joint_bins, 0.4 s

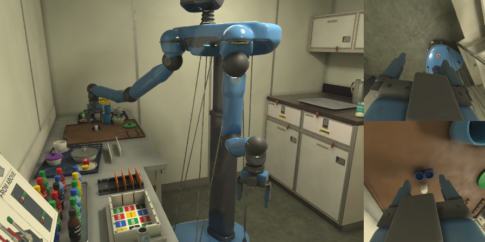R joints 70 49 50 0 -99 34, 296 -793 943, 0 0 -100, -97 23 0, 75. L joints 55 -8 121 0 -113 -35, 246 453 866, 0 0 -100, 34 -94 0, 94. Torso joints 700. Base. Camera 1083 988 1445, -64 -72 -26, -75 67 -1

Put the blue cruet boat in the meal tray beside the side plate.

128 129 118 128 138 130 203 128 128 128 128 128 128 255 128 128 128 128
